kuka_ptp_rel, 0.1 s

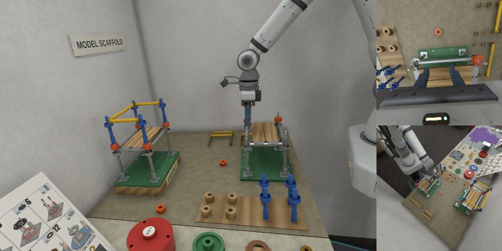R joints -8 17 120 0 40 -8, 500 64 1003, 6 1 -100, 27 -96 0, 50. Torso joints 528. Base. Camera 262 864 1317, 50 -79 -35, -86 -49 -14

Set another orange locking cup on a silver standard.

PTP_REL {A1 -2.22, A2 2.22, A3 -2.11, A4 -0.24, A5 -0.60, A6 2.41}
